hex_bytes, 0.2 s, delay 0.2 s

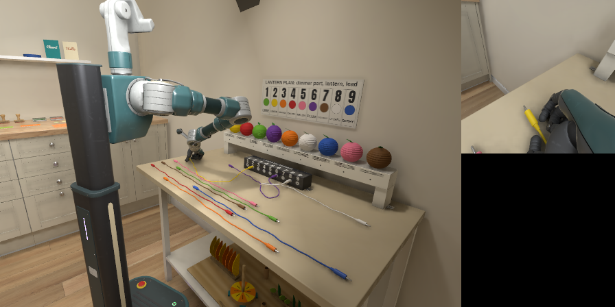R -229 445 1322, -41 89 18, 40 0 91, 12, tips 17 28 106, 17 67 107, 6 44 73, -10 40 65, -22 39 59. Base. Camera 442, 1 29 96, 100 -2 0

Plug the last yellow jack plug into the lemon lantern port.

8427FD716800800800E047FF7DA8117FD80B8108007FC83080080081E7FB801821800800800
